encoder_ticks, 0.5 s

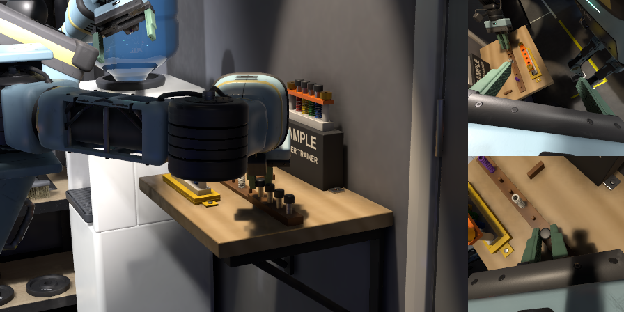R joints 119 61 -94 123 -92 49 0, 486 -157 43, 28 55 -79, 89 -46 0, 16. L joints 95 63 -28 123 -43 86 -61, 341 198 260, -16 -77 -61, -80 47 -38, 110. Torso joints 379. Camera -46 -1386 443, 35 90 -25, 93 -37 -2
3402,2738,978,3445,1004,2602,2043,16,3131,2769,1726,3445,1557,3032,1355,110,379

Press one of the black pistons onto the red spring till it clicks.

3437,2729,1012,3456,1049,2647,2050,0,3130,2769,1726,3445,1557,3032,1354,110,379
